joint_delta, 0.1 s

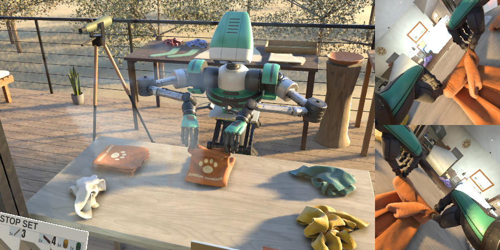R joints 104 50 -88 117 44 -59 56, 591 -75 939, 33 3 -94, 87 37 32, 1, tips 16 39 124, 22 54 126, 6 56 126, -13 47 122, -28 49 109. L joints 85 51 -69 119 39 -63 48, 587 85 934, 35 -5 -93, -86 37 -34, 0, tips 15 -38 124, 21 -52 126, 5 -52 125, -13 -47 122, -28 -49 109. Torso joints 168. Base. Camera 1914 356 1733, -85 -29 -45, -31 95 -4

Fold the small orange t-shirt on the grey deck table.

R497504499509488499507499t504538479i497475488m499486493r500500500l500501500 L495504500509490501506500t505461478i497525489m500509495r500500500l500500500 B500500500
